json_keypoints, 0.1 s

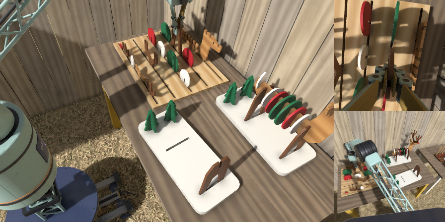R 953 343 153, 0 0 -100, 100 -2 0, 7. Base. Camera 336 -698 875, 31 57 -76, 89 -46 1
{"arm": {"points": [953.1, 343.2, 273.0, 939.5, 343.6, 153.0, 966.8, 343.2, 153.0]}, "base": [0.0, 0.0, 0.000]}

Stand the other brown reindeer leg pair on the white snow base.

{"arm": {"points": [952.8, 343.2, 283.0, 943.1, 343.6, 163.0, 963.1, 343.2, 163.0]}}
